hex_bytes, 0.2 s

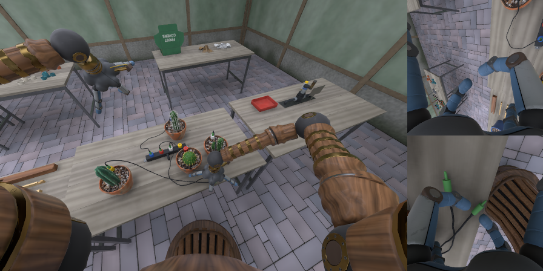R 58 869 329, 0 100 0, -20 0 -98, 30, tips 0 -25 163, 146 0 157, 0 25 163, -146 0 158. L -424 369 600, -17 81 56, 86 39 -31, 25, tips 0 22 163, 144 0 159, 0 -23 163, -140 0 163. Base. Camera 887, 0 77 63, 100 0 0

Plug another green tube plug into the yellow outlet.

81481B8087FE803747DC88007FA7F48008008008008187F9800800800800800800800800800DE4800800800800800800800800800800800800800800800
